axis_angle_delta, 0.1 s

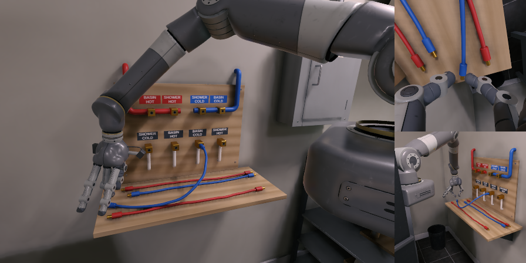R 707 175 77, 10 1 -99, -59 81 -5, 16, tips 0 -21 176, 30 125 157, 0 18 178, -30 125 157. Camera 111 442 435, 63 -73 -25, -75 -66 3

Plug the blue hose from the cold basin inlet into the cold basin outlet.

position: -0.2 0.0 -0.7; gripper: 1.5; thumb: 0.0 -0.1 0.0; index: 0.0 0.0 0.0; middle: 0.0 0.0 0.0; ring: 0.0 0.0 0.0
